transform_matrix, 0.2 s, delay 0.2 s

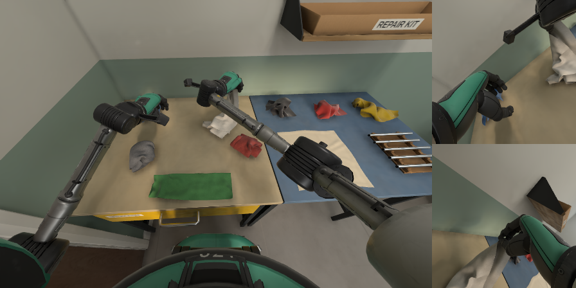R 699 -65 942, 49 -31 -81, 68 -44 58, 0, tips 16 49 120, 22 56 125, 4 54 124, -13 50 122, -28 52 109. L 551 200 932, 40 -5 -91, -91 11 -40, 41, tips 15 -19 124, 21 -75 125, 4 -75 125, -13 -76 122, -28 -78 109. Base. Head 0 46. Camera 128 0 1299, 61 0 -79, 0 -100 0
right matrix: 0.544 0.681 0.491 0.699 0.839 -0.445 -0.313 -0.065 0.005 0.582 -0.813 0.942; gripper: 0.000; thumb: 0.016 0.049 0.120; index: 0.022 0.056 0.125; middle: 0.004 0.054 0.124; ring: -0.013 0.050 0.122; little: -0.028 0.052 0.109
left matrix: -0.115 -0.908 0.402 0.551 -0.993 0.106 -0.045 0.200 -0.001 -0.405 -0.914 0.932; gripper: 0.041; thumb: 0.015 -0.019 0.124; index: 0.021 -0.075 0.125; middle: 0.004 -0.075 0.125; ring: -0.013 -0.076 0.122; little: -0.028 -0.078 0.109
base: 0.000 0.000 0.000
head: 0.000 0.803

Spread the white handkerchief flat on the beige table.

right matrix: 0.547 0.698 0.461 0.722 0.837 -0.458 -0.299 -0.078 0.002 0.550 -0.835 0.914; thumb: 0.019 0.066 0.111; index: 0.020 0.040 0.118; middle: 0.005 0.047 0.121
left matrix: -0.059 -0.892 0.448 0.539 -0.998 0.051 -0.030 0.179 0.004 -0.449 -0.894 0.924; gripper: 0.042; thumb: 0.015 -0.018 0.124; little: -0.028 -0.077 0.109
